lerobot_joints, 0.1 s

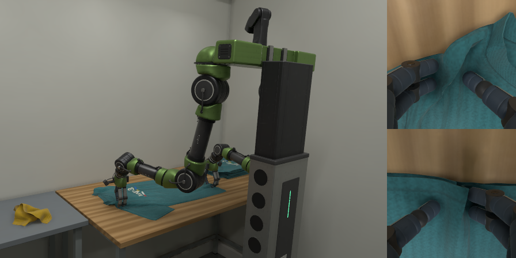R joints 4 -7 106 6 -60 171, 484 -238 818, 0 0 -100, -100 -7 0, 30, tips 0 -21 145, 12 25 147, -12 26 147. L joints 20 4 94 22 -64 145, 536 347 818, 0 0 -100, 98 -21 0, 27, tips 0 21 145, 12 -22 146, -12 -23 146. Torso joints 660. Base. Camera -807 1124 1449, 72 -67 -16, -67 -74 5
{"right_j1.pos": 3.8, "right_j2.pos": -7.1, "right_j3.pos": 106.1, "right_j4.pos": 5.8, "right_j5.pos": -59.6, "right_j6.pos": 171.1, "right_grip.pos": 24, "right_thumb_x.pos": 0.0, "right_thumb_y.pos": -21.2, "right_thumb_z.pos": 145.5, "right_index_x.pos": 11.5, "right_index_y.pos": 25.2, "right_index_z.pos": 146.5, "right_middle_x.pos": -11.5, "right_middle_y.pos": 26.0, "right_middle_z.pos": 146.6, "left_j1.pos": 20.0, "left_j2.pos": 4.4, "left_j3.pos": 93.6, "left_j4.pos": 22.1, "left_j5.pos": -64.1, "left_j6.pos": 144.6, "left_grip.pos": 21, "left_thumb_x.pos": 0.0, "left_thumb_y.pos": 21.0, "left_thumb_z.pos": 145.3, "left_index_x.pos": 11.5, "left_index_y.pos": -22.3, "left_index_z.pos": 146.2, "left_middle_x.pos": -11.5, "left_middle_y.pos": -23.4, "left_middle_z.pos": 146.3, "t1.pos": 659.7, "forward.pos": 0.0, "left.pos": 0.0, "turn_left.pos": 0.0}

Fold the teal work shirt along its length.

{"right_j1.pos": 3.6, "right_j2.pos": -6.4, "right_j3.pos": 104.8, "right_j4.pos": 5.7, "right_j5.pos": -58.8, "right_j6.pos": 171.2, "right_grip.pos": 16, "right_thumb_x.pos": 0.0, "right_thumb_y.pos": -16.2, "right_thumb_z.pos": 145.5, "right_index_x.pos": 11.5, "right_index_y.pos": 20.2, "right_index_z.pos": 146.5, "right_middle_x.pos": -11.5, "right_middle_y.pos": 21.7, "right_middle_z.pos": 146.6, "left_j1.pos": 19.6, "left_j2.pos": 5.1, "left_j3.pos": 92.2, "left_j4.pos": 22.0, "left_j5.pos": -63.6, "left_j6.pos": 144.7, "left_grip.pos": 15, "left_thumb_x.pos": 0.0, "left_thumb_y.pos": 16.0, "left_thumb_z.pos": 145.3, "left_index_x.pos": 11.5, "left_index_y.pos": -18.2, "left_index_z.pos": 146.1, "left_middle_x.pos": -11.5, "left_middle_y.pos": -19.4, "left_middle_z.pos": 146.3, "t1.pos": 659.1, "forward.pos": 0.0, "left.pos": 0.0, "turn_left.pos": 0.0}
